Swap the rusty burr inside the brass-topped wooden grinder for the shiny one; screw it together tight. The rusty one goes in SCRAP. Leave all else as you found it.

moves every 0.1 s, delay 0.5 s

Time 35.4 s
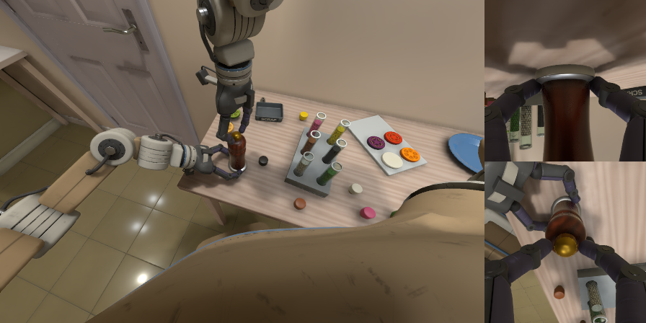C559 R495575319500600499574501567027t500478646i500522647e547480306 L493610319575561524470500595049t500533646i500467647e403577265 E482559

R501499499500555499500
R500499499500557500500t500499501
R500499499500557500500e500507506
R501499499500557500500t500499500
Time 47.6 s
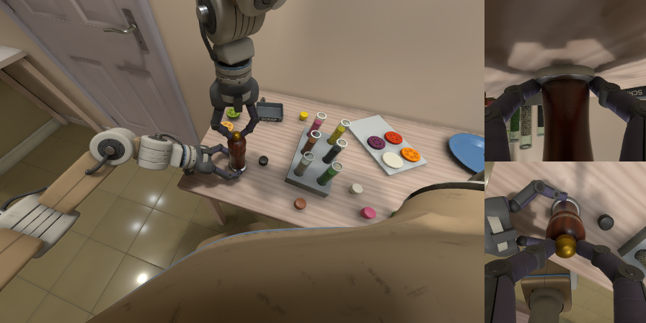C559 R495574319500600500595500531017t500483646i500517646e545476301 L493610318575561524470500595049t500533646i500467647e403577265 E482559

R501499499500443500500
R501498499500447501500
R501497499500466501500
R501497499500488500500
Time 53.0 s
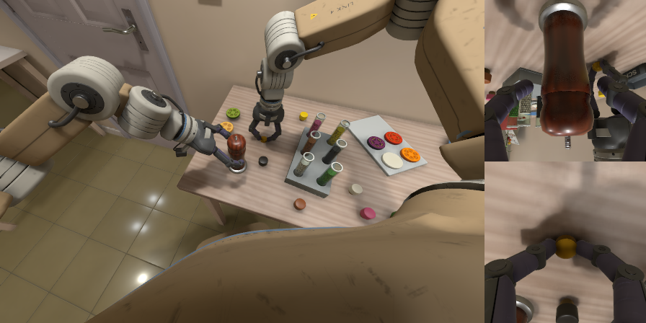C559 R518610345500600500599500484016t500484645i500517646e562512328 L494590318563575521469500595067t500542646i500458647e405551280 E482559

Rt500493500i500506500 Lt500490497i500515496
Rt500493500i500507500 Lt500482494i500526491
Ri500504500 Lt500479493i500530489
Lt500477493i500532489
R500496499500501500500 Lt500478493i500531489
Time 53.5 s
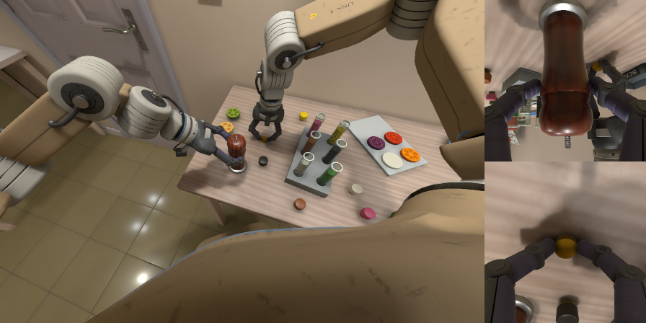C559 R518610345500600500599500484022t500481646i500519646e562512328 L494590318563575521469499595046t500531647i500469647e405551280 E482559

R500491499500504500500
R500485499500508500500 Lt500479493
R500479498500512500500 Li500530490
R498478497499515502500
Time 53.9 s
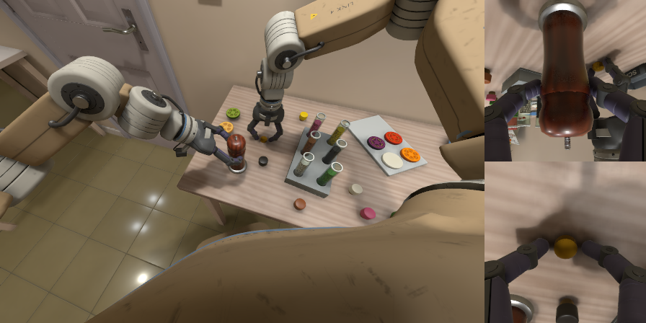C559 R518610345500600500599500484034t500474646i500525646e562512328 L494591318563575521469500595042t500529646i500470646e405551280 E482559

R496483496499516504500
R494489496499516505500 L499494499e496491501
R493494495498517506500 L499488499t500480494i500529490e497485503
R492496494497516507500 L499481498e497483503
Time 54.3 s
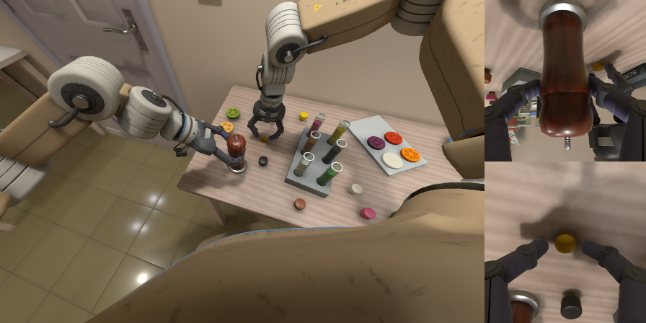C559 R518605345500600500596500473034t500474646i500525646e564509327 L494591318563575521469500595042t500529646i500470646e405551280 E482559

R492497494497516508500 L500473498e498476504
R492498495497516507500 L500468499e498470504
R492498494496516507500 L500466499e499470503
R491497494496516507500 L500466499e499469501
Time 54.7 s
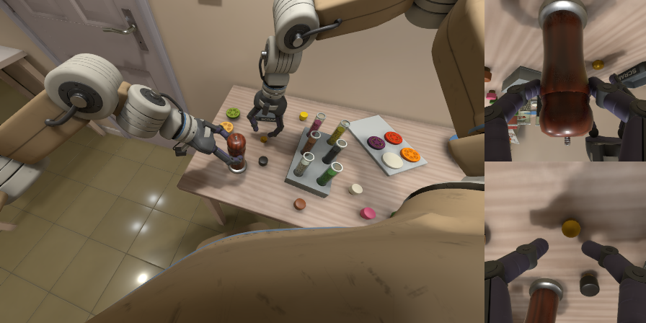C559 R516600344494600500588505454034t500474646i500525646e567508327 L494589318563575521469499595042t500529646i500470646e405550280 E482559

R491497494496516507500 L500467498e500470501
R492498494495516507500 L500466498e501473500
R491498494494515507500 L499466499e499472498
R491497495494515507500 L500466499e500468496
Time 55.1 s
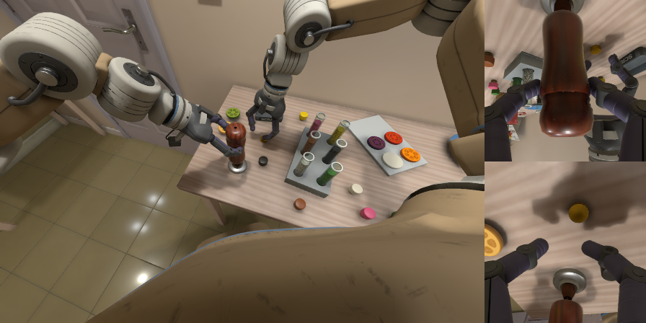C559 R512599342481598497571512431034t500474646i500525646e574511327 L494576318563575521469499595042t500529646i500470646e404536282 E482559

R491497495494515507500 L500466499
R492498494494515507500 L505475493
R492498494493515507500 L516487483
R492497495493514507500 L525502475
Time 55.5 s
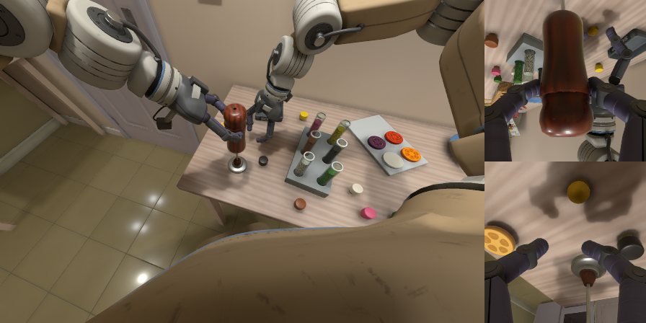C559 R508598339471595496552512415034t500474646i500525646e579514327 L494562318563575521469499595042t500529646i500470646e404523282 E482559

R493497495493513506500 L529513473
R493498495494510505500 L527520473500501499500
R495498496496508504500 L525524474
R497499497498504502500 L520526479
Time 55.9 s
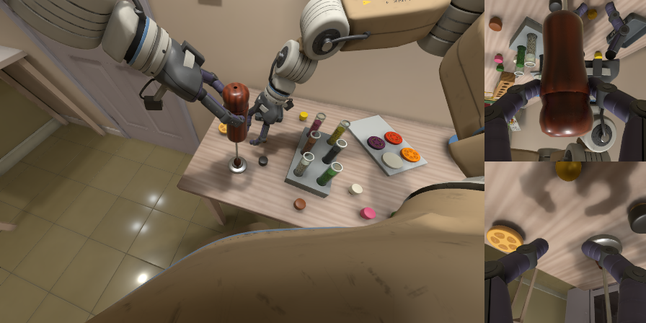C559 R504598338460591495530508405034t500474646i500525646e583519327 L497552315563575521469500595042t500529646i500470646e407515281 E482559

L516528482
L513529485
R499498499500500500500 L510529488
L509529489
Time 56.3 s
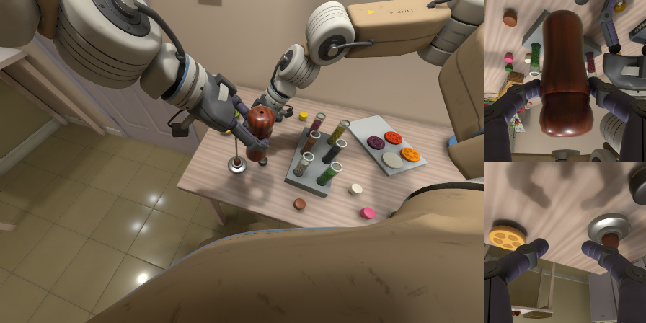C559 R501598336453588494516501401034t500474646i500525646e585522327 L508559306563575520470500595042t500529646i500470646e412518284 E482559

L508528490
L507528491
L506525492
L503521494
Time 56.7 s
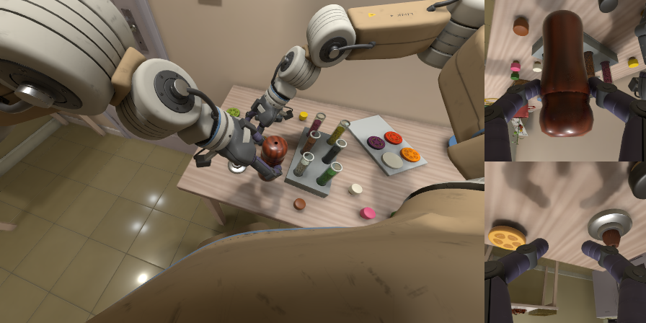C559 R501598336452587494513500401034t500474646i500525646e586523327 L515572299564574520470500595042t500529646i500470646e418525286 E482559

L501516496
L500513498
L499510499
L499507499
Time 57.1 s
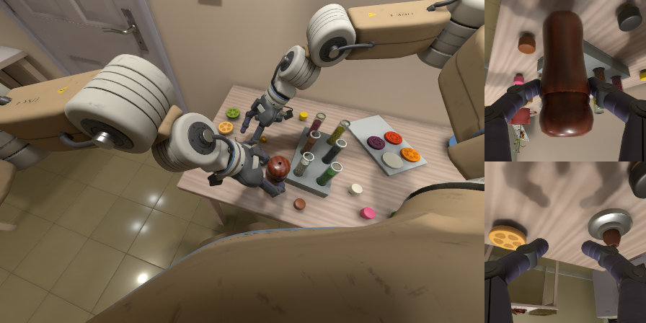C559 R501597336452587494513500401034t500474646i500525646e586523327 L519584296564574520470500595042t500529646i500470646e421535287 E482559

hold
hold
hold
hold
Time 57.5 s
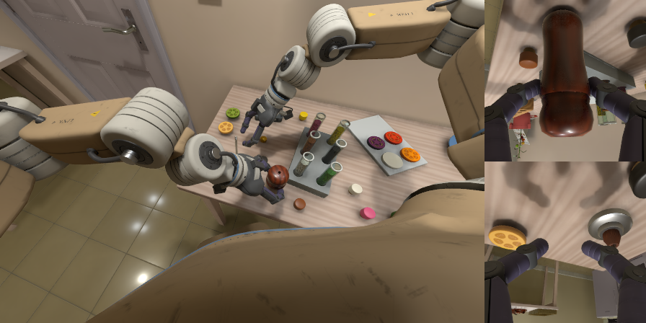C559 R501597336452587494513500401034t500474646i500525646e586523327 L520592295564574520470500595042t500529646i500470646e422542286 E482559

hold
hold
hold
R498498498
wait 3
Lt500490498i500515497
Lt500499500i500501500
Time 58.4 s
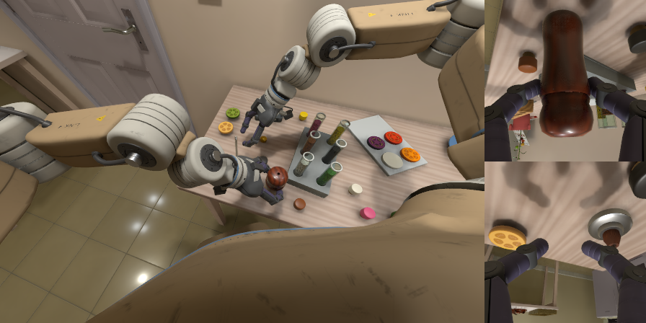C559 R501598336452587494513500401034t500474646i500525646e586523327 L520593295564574520470500595042t500529646i500470646e422543286 E482559

Lt500502500i500498500
Lt500504500i500496500
Lt500511500i500490500
Lt500517500i500483500
Lt500513500i500487500
Li500493500
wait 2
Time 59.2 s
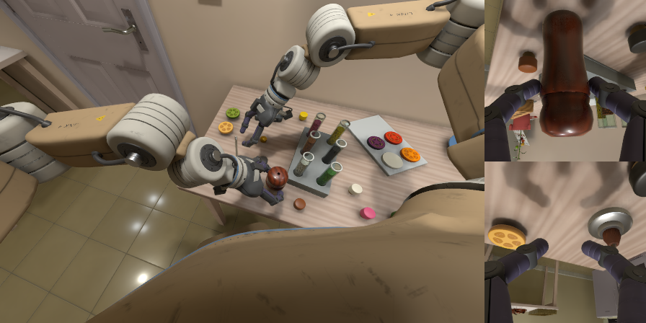C559 R501597336452587494513500401034t500474646i500525646e586523327 L520593295564574520470500595049t500533646i500467646e422543286 E482559

R501499495 L496498498
R504499487 L490496496
R507499477 L482493493
R511498468e513498495 L475491490
R512498466e514498495 L468493492
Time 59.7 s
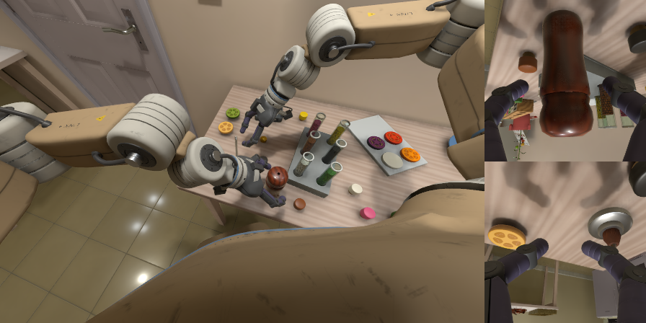C559 R501597336452587494513500401034t500474646i500525646e586523327 L520593295564574520470500595078t500548646i500453647e422543286 E482559

R509499474e509498496 L463499497500500498500
R505499484e504500498 L459505503501500496500
L457511510501500495500
L459515519502500494500
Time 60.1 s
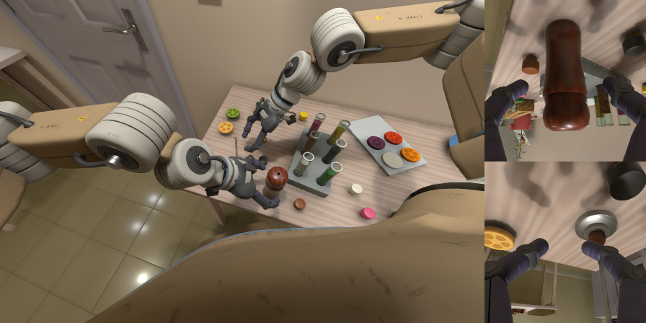C559 R504597327452587494513500401034t500474646i500525646e590522326 L513591292564574520470500595078t500548646i500453647e415542285 E482559

L466516528502500494500
L474515534502500494500
R500499499 L483513536502500495500e491509488
L489511531502500496500e498505496
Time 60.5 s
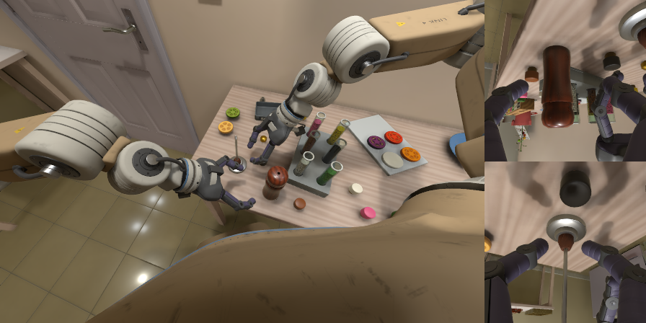C559 R507597321452587494513500401034t500474646i500525646e593522325 L496593294567571521470500595078t500548646i500453647e395547276 E482559

L493507521502500497500
L496503511
hold
hold
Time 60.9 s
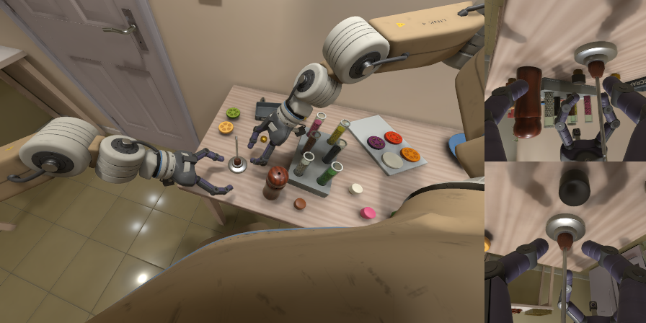C559 R507597321452587494513500401034t500474646i500525646e593522325 L485600308573564523470500595078t500548646i500453647e386555266 E482559

hold
L500499499
hold
hold
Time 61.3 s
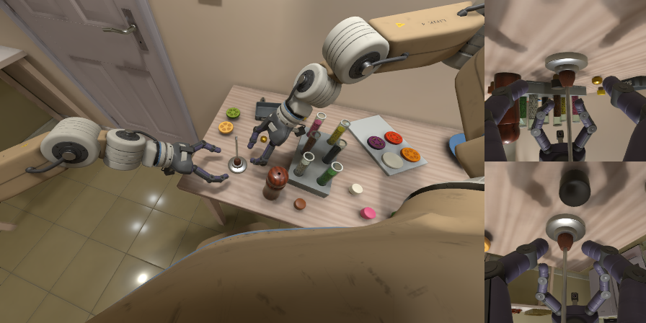C559 R507597320452587494513500401034t500474646i500525646e593522325 L483602314575562524470500595078t500548646i500453647e386556266 E482559

R495503498 L505503500t500499500i500501500
R490507497 L510507501t500494500i500508500
R485511497 L515511503t500499500i500501500
R482512496 L517512504t500492500i500511500
R483512496 L516512504t500501500i500498500
R486509497 L513510503i500498500
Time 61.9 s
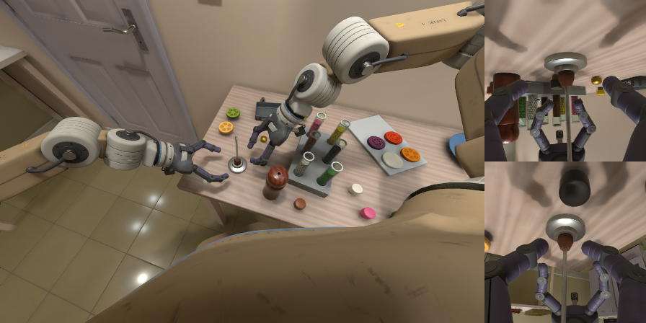C559 R506597321452587494513500401034t500474646i500525646e592522325 L483602315575562524470499595078t500548646i500453647e386556266 E482559

R489507498 L510507502
R492504498 L507504501
R496502498 L504502500
hold
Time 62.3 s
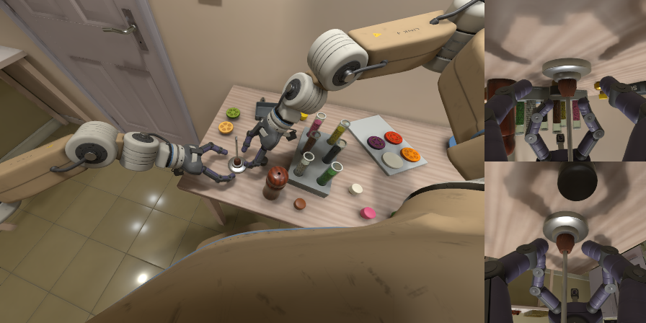C559 R500603319452587493513500401034t500474646i500525646e585526328 L489607316575562524470500595066t500542646i500460647e392560269 E482559

hold
hold
hold
Li500499500
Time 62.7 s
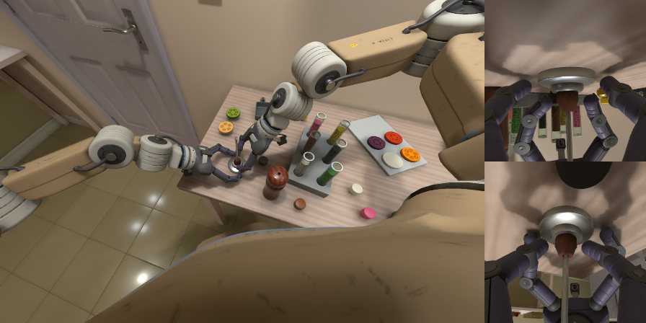C559 R496606319452587494513500401034t500474646i500525646e581527329 L493610318575562524470500595072t500545646i500456647e395562270 E482559

Rt500504500i500496500 Lt500494500i500506500
Lt500497500i500505500
Rt500504500 Lt500485498i500522497
Rt500504500i500496500 Lt500473494i500539489
Rt500504500 Lt500464488i500548479
Rt500504500i500496500 Lt500471492i500538486
Rt500504500i500496500 Li500534488
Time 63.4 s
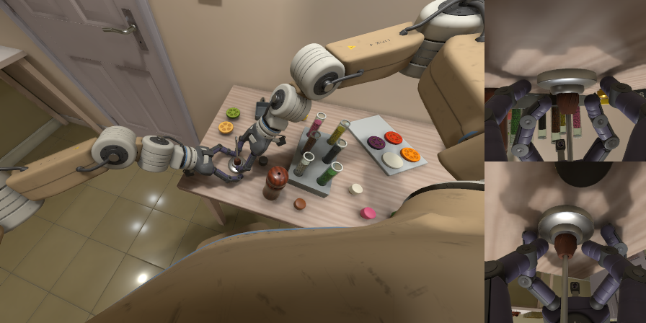C559 R496606319452587494513500401031t500476646i500523646e581528329 L493611318575562524470500595068t500542646i500458647e395562270 E482559

Rt500501500i500500501 Lt500482496i500527492
Rt500512495i500482493 Lt500488499i500519496
Rt500524488i500466481 Lt500492500i500514498
Rt500532481i500456470 Lt500495500i500510498
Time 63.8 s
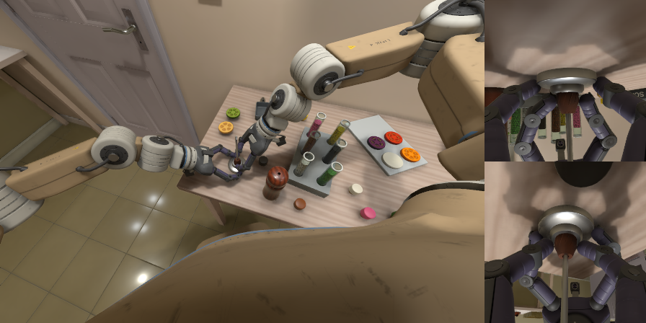C559 R496606319452587494513500401022t500481646i500519646e581528329 L494610318575562524470499595045t500532644i500470645e395562270 E482559

Rt500531482i500457471 Lt500497500i500507499
Ri500458472 Lt500498500i500505499
Li500503500
Rt500529484 Lt500499500i500502500
Ri500462475 Li500502500
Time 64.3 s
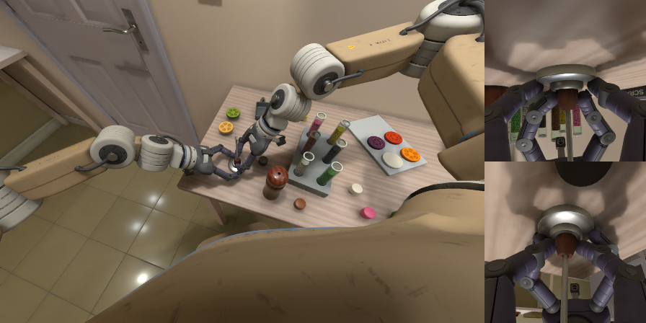C559 R495606319452587494513500401017t500483645i500517646e581528329 L494610318575561524470499595046t500532646i500469646e395562271 E482559

R505501500 Li500501500
R505499500 L500504499t500499500
R505496499
R506494499 Lt500501500i500501500
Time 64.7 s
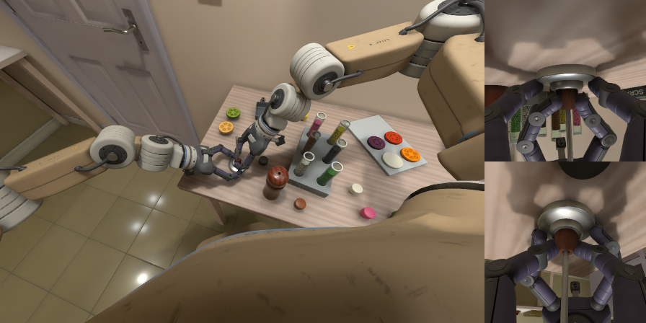C559 R495605319451587494513500401008t500488643i500513644e581528330 L494610318575561524470499595047t500532646i500469646e396562271 E482559

R505494500
Rt500525486i500462474 Lt500501500
hold
R505500499t500520488i500470479
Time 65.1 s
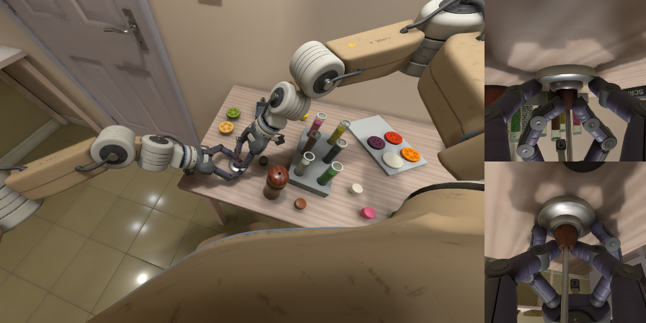C559 R495604319451587494513500401005t500489643i500511644e581527329 L494610318575561524470499595048t500532646i500468647e396562271 E482559

hold
R503502499t500513493i500480488
R503503500t500497501i500501501
Rt500486504i500517506
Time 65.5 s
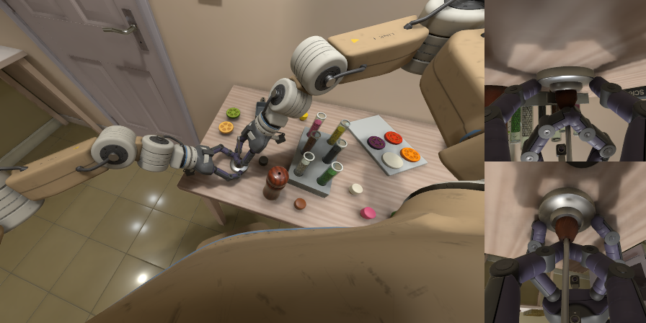C559 R495603319451587494513500401000t500495641i500503640e581526329 L494610318575561524470499595050t500534646i500467647e396562271 E482559

Rt500484504i500519506
Rt500486504i500522507
Rt500495501i500523507
Ri500524507
Ri500513503
Ri500499500
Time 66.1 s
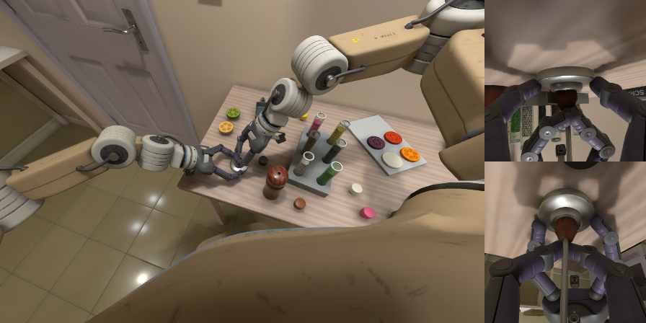C559 R495603319451587494513500401000t500491643i500502640e581526329 L494610318575561524470499595050t500534646i500467647e396562271 E482559

Ri500493499
Rt500496500i500498499
Ri500500499
hold
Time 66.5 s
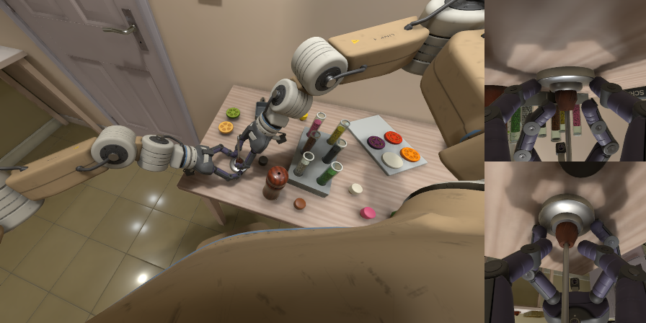C559 R495604319452587494513500401032t500478646i500527648e581526329 L494610318575561524470499595050t500534646i500467647e395562270 E482559

hold
hold
hold
R502501499
